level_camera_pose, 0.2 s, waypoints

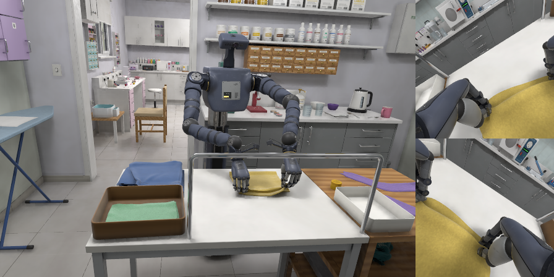R 197 593 1084, 13 99 5, 13 4 -99, 1, tips 15 34 124, 21 49 125, 5 51 126, -13 47 122, -28 49 109. L 379 569 1094, -14 99 -1, -12 0 99, 0, tips 16 -39 122, 20 -46 124, 4 -48 126, -13 -47 121, -28 -49 109. Base. Camera 614, 1 31 95, 100 -4 0
R549648521513599505513504401001t500500500i500500500m500500500r500500500l500500500 L595642523486599499488500599000t500500500i500500500m500500500r500500500l500500500 B500500500

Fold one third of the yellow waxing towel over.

R549646522513599505513504401000t503531487i498481491m500489495r500501500 L595641524t502477489i498516492m501509495
